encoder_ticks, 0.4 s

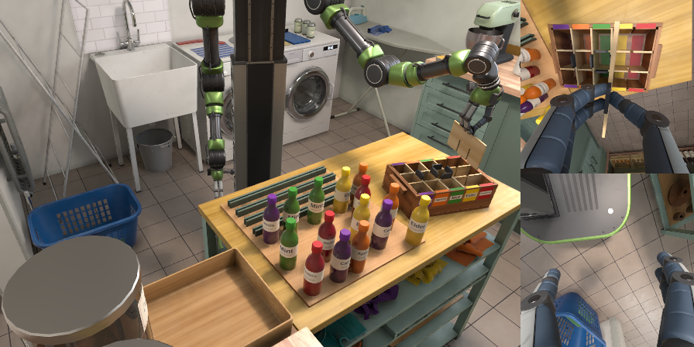R joints 3 -24 63 -2 -74 -1, 99 -224 573, 9 0 -100, 100 -1 9, 126, tips 0 -75 146, 12 74 147, -12 74 147. L joints 29 52 67 -29 -99 -129, 641 576 1147, 0 -12 -99, 1 99 -12, 0, tips 0 9 144, 12 -7 146, -12 -7 146. Torso joints 706. Base. Camera 1658 -284 1731, -82 14 -56, 16 99 1
2082,1772,2770,2030,1208,2031,126,0,-75,146,12,74,147,-12,74,147,2379,2641,2805,1719,920,578,0,0,9,144,12,-7,146,-12,-7,146,706,0,0,2048

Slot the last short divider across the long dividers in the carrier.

2084,1773,2769,2029,1208,2030,126,0,-75,146,12,74,147,-12,74,147,2430,2611,2729,1725,1017,628,0,0,-11,133,12,12,136,-12,10,137,706,0,0,2048
